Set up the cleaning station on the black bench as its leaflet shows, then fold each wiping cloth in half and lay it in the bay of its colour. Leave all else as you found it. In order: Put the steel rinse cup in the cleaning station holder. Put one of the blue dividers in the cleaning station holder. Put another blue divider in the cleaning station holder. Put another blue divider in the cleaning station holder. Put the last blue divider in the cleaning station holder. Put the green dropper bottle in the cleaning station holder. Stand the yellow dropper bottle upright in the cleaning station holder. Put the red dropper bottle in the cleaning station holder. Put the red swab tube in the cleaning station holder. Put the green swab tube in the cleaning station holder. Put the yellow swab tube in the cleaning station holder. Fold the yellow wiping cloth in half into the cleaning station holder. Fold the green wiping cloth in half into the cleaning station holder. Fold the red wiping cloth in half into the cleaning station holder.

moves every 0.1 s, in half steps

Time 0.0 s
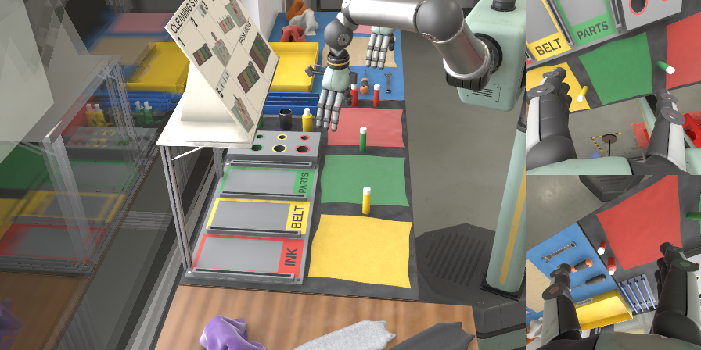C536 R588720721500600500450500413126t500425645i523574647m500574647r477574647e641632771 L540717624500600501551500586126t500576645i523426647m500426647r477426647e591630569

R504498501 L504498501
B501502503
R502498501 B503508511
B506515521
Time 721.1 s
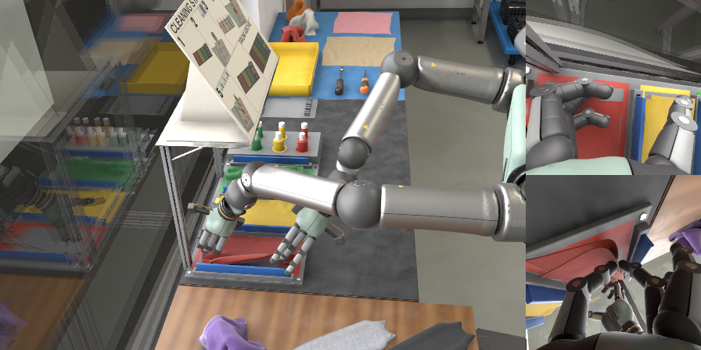C536 R498766533436574478489462408000t500497643i523585642m500514647r477588641e580678606 L445766554450581530513473595109t500598631i523489608m500472646r477489608e540693487

L506502502
L506502506
L506502508
L505502510
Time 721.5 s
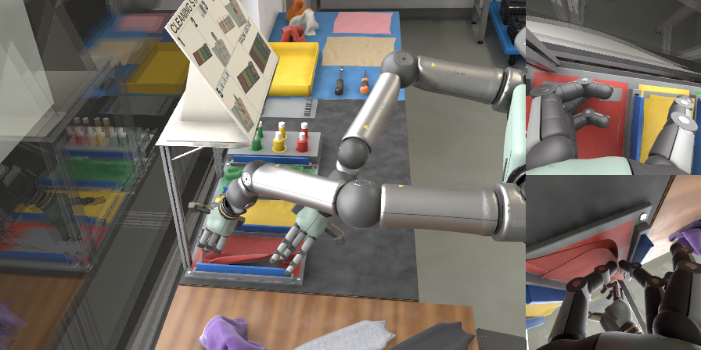C536 R498766533436574478489462408000t500497643i523585642m500514647r477588641e579678606 L446766556450581530513473595108t500598631i523489608m500472646r477489608e540693488

L505502510
L508502509
L508502509
L506502508
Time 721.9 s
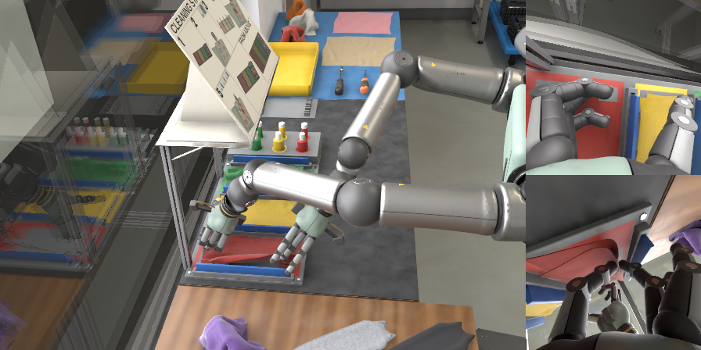C536 R498766533436574478489462408000t500497643i523585642m500514647r477588641e579678606 L446766557450581530513473595108t500598631i523489608m500472646r477489608e540693489

L506502508
L506502508
L507502511
L507502511
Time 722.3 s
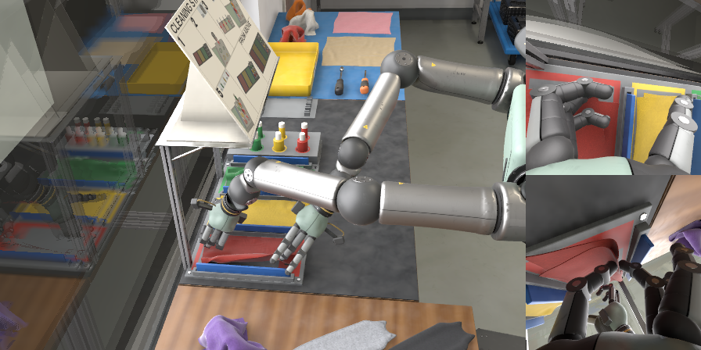C536 R498766533436574478489462408000t500497643i523585642m500514647r477588641e579678606 L447766559450581530513473595108t500598631i523489608m500472646r477489608e541693491

L505502510
L506502508
L506502506
hold
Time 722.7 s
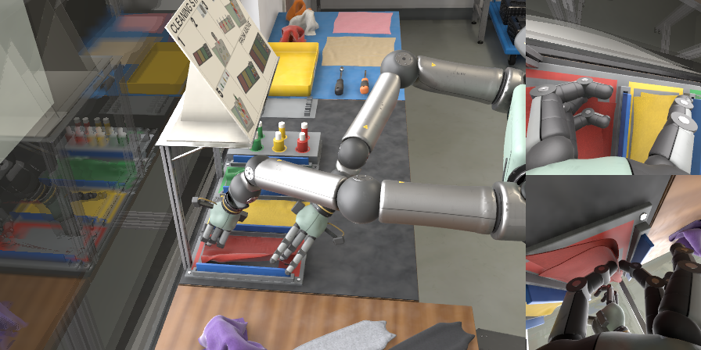C536 R498766533436574478489462408000t500497643i523585642m500514647r477588641e579678606 L447766561450581530513473595108t500598631i523489608m500472646r477489608e541693492

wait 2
R504500499
R507502496501500498500
R510502495
R508502494499500498500
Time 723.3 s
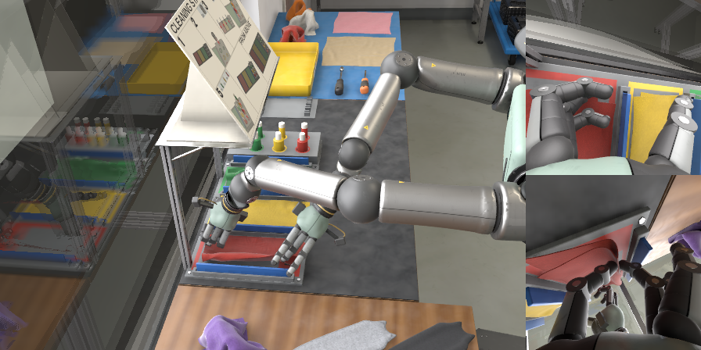C536 R499766533437574478489463408000t500497643i523585642m500514647r477588641e579678606 L447766561450581530513473595108t500598631i523489608m500472646r477489608e541693492

R508504494
R507502496501500498500
R507500498
hold
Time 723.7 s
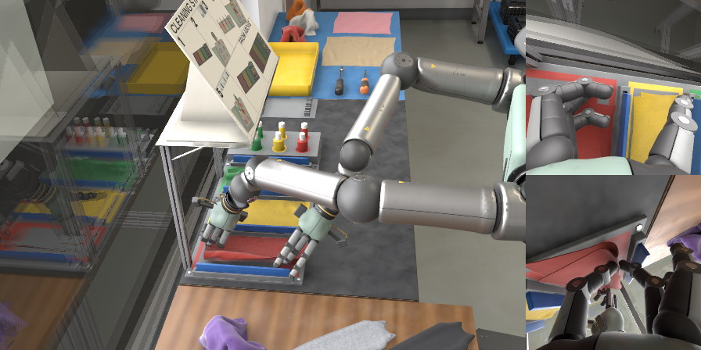C536 R500767531438575478488463408000t500497643i523585642m500514647r477588641e579679605 L447766561450581530513473595108t500598631i523489608m500473646r477489608e541693492

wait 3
R502498501t500499500i500502499m500494497r500508494
Rt500492501i500509494m500499498r500506496
R502496501t500484502i500516489m500504500r500513490
Rt500483501i500515489m500507500r500510492
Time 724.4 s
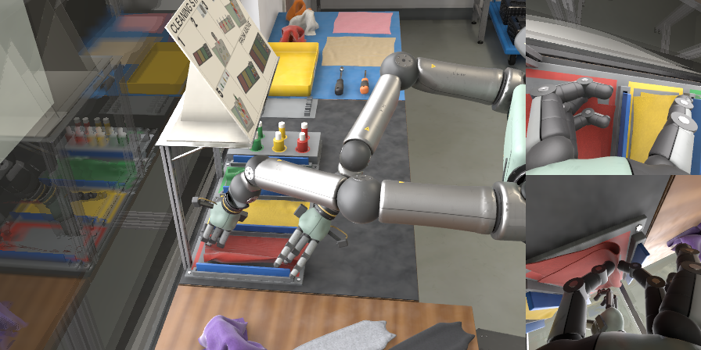C536 R500767531438575478488463408005t500491644i523593637m500514646r477593637e579679605 L447766561450581530513473595108t500598631i523489608m500473646r477489608e541693492

R502494499r500506495
R501494496r500504497
R500490494
R500488494i500501499r500504497
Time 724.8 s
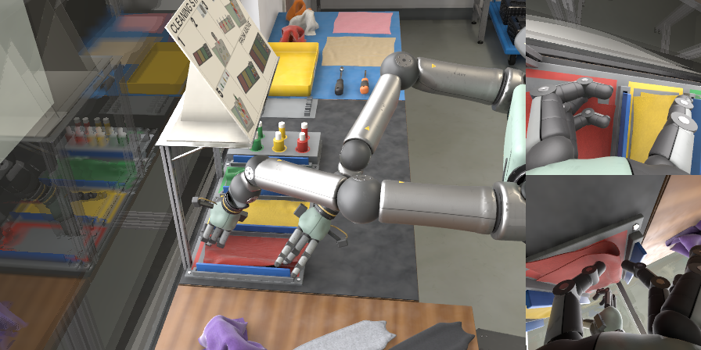C536 R500766530438575478488463408023t500479645i523602630m500520646r477599633e579678604 L447766561450581530513473595108t500598631i523489608m500473646r477489608e541693492

R500484492r500504496
R502484492
R504482493r500503497
R506482495r500503498
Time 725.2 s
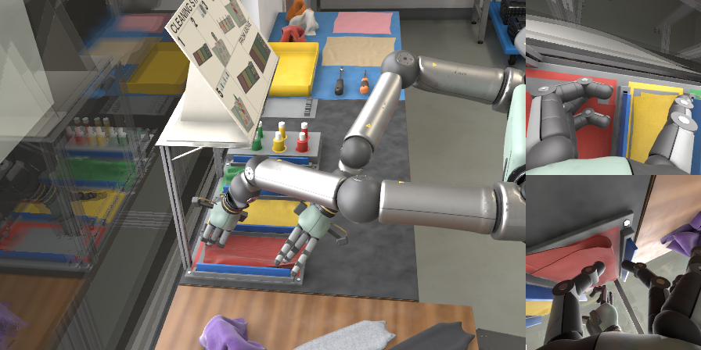C536 R500763529438575478488463408024t500478645i523602629m500520646r477599632e579677603 L447766561450581530513473595108t500598631i523489608m500473646r477489608e541693492

R509480497
R511480499r500503497
hold
Rr500501499
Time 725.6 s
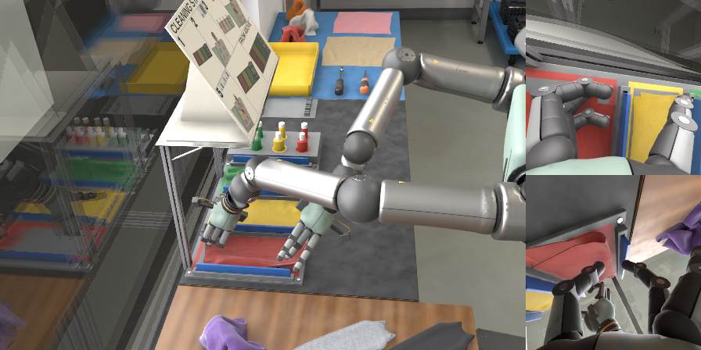C536 R502759528438575478488463408024t500478645i523602629m500520646r477602629e580675604 L447766561450581530513473595108t500598631i523489608m500473646r477489608e541693492

hold
R502498501
R503498503
R507498511503500497500
R510500522508500494500e503488497
